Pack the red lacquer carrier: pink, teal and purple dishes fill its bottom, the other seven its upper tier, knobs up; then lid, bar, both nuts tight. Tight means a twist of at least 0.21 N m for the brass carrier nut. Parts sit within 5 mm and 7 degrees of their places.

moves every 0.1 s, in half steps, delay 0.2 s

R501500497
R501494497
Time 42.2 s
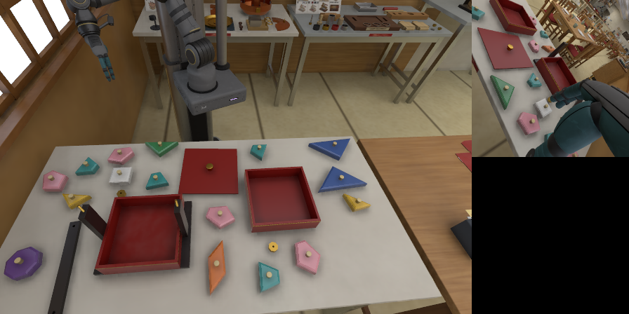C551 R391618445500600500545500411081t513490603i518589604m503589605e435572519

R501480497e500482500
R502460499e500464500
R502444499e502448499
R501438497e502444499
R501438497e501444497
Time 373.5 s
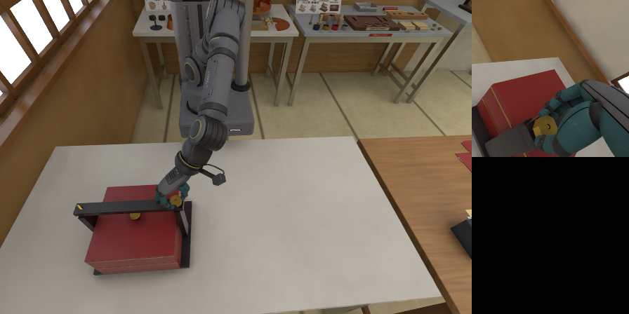C551 R467636324500600499409500458021t508521604i521552605m506557606e497558410

R499500507503512501500
R499500507503530501500
R498500505503546501500
R499500507503556501500t514521493i497487495
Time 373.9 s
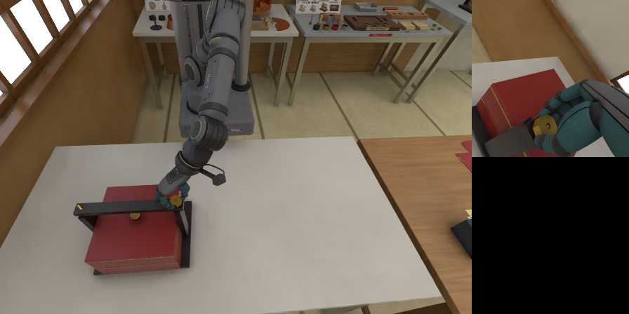C551 R467636324500600499409500459020t509522604i521553605m504556606e497558410

R499500507503550501500
R502500504501534502500t514522492i496485494m501486494
hold
hold
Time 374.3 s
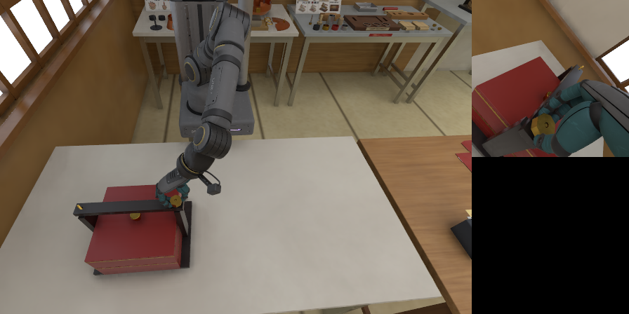C551 R467636325500600499401500484020t509521604i521553606m504554605e499562406

hold
hold
R504500500502504499500
R504500500502506499500t515523492
hold
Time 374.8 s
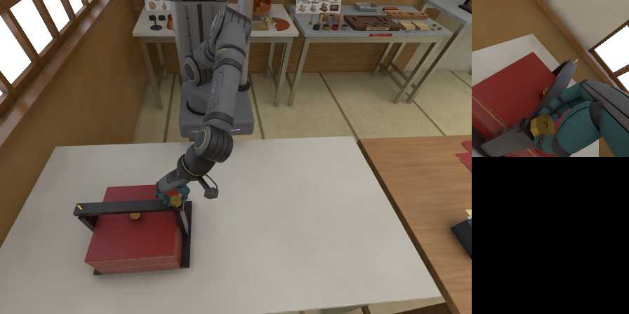C551 R467636325500600499400500491020t509521604i520553605m506554605e500564404

hold
R504500500501504502500
hold
hold
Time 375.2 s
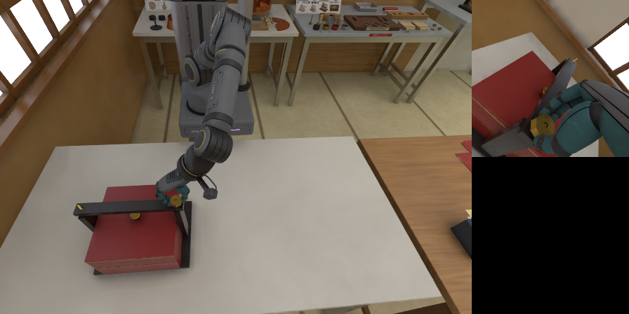C551 R467636325500600499400500492020t509521604i520553605m506554605e500564404

hold
R500500500500500500500
hold
hold
hold
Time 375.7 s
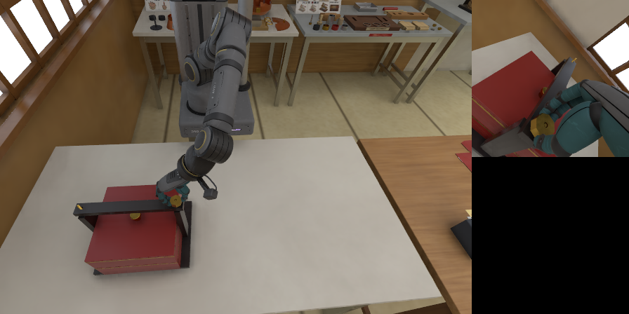C551 R466636325500600499400500493020t509521604i520553605m506554605e500564404

R500500500500500500500
hold
hold
hold
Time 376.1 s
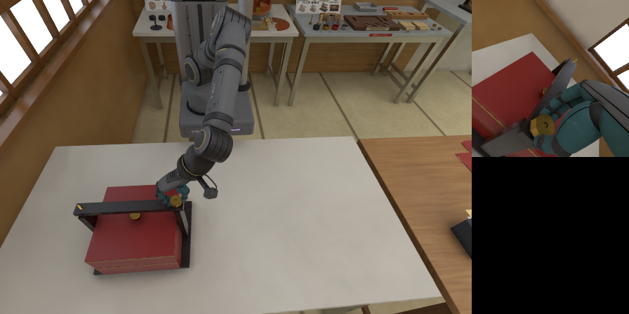C551 R466636325500600498400500491020t509520604i520553605m506553605e500564404

R502500499t511517495i498489496m499491496
R504498500503504501500t504505499i499497499m500497499
Rt500499500i500501500m500501500
R504498500503504501500t500498500i500501500m500501500
Rt501498500i500501500m500501500
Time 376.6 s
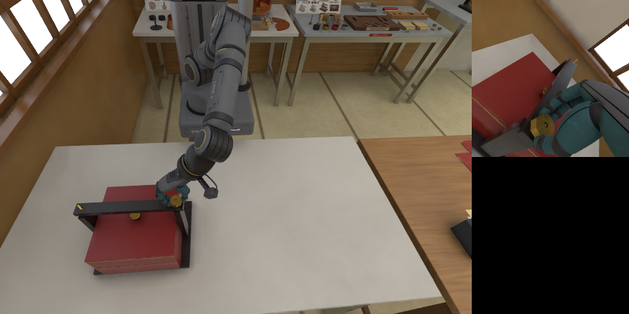C551 R467636325500600499400500492022t508520604i520555606m506555605e500564404

R500494500t501497500i499501500m500501500
R498476501500498500500t501495500i499506499m500505499
R493458504500492500500t502490500i499513499m500512499
R475454509500470500500t503491500i500514499m500513499
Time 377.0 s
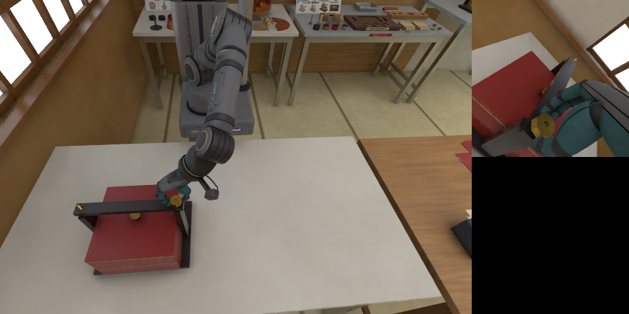C551 R467635325500600500400500493029t509517604i520559606m506559606e500564404

R452460517500444500500t503495501i500508500m500508500
R433468523500422500500
R421474527500406500500i500499500
R416476530500400500500
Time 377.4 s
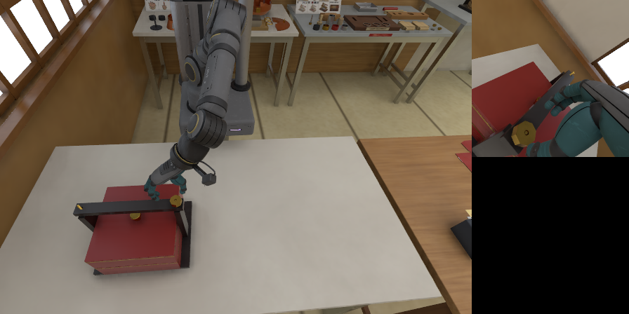C551 R461628327500600500405500468049t512509604i520571605m506570605e494556412

R416480530500398500500
R423486531500406500500
R430492531500414500500
R436500533498422501500
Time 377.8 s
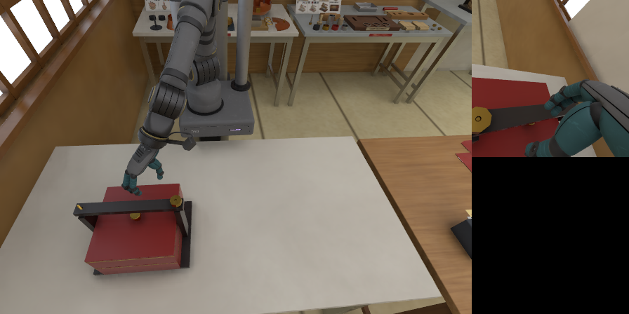C551 R448625332501600501438501422049t512509605i520570605m506570605e479548424

R440512535499426503500e452496520
R442522539499426503500e455500509
R441536546498424501500
R438556557497418499500
